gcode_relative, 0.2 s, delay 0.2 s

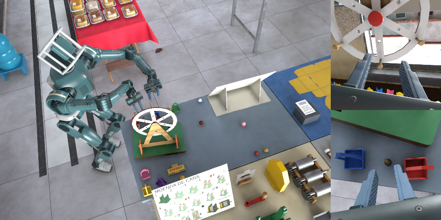R 468 -28 104, 37 -33 -87, -66 -75 0, 28. L 602 -57 304, 31 -95 4, 90 31 30, 46. Base. Camera 1007 -1119 1631, -19 58 -79, 98 20 -9

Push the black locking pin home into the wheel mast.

T1 G91 G1 X5.6 Y-6.0 Z-16.1
